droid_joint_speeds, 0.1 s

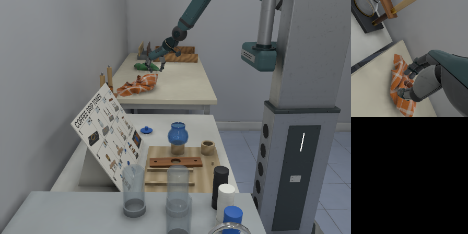R joints -62 52 93 -9 -36, 378 575 229, 41 0 -91, 0 100 0, 34, tips 15 22 124, 24 71 125, 7 71 125. Torso joints 753. Base. Camera -1217 618 600, 92 -9 -37, -9 -100 2

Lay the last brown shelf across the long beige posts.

[-0.01, -0.01, 0.02, -0.01, 0.00, 0.64, 0.000, 0.000, 0.000, 0.000, 0.000, 0.000, 0.000, 0.000, 0.000, 0.000, -0.193, 0.000, -0.02]
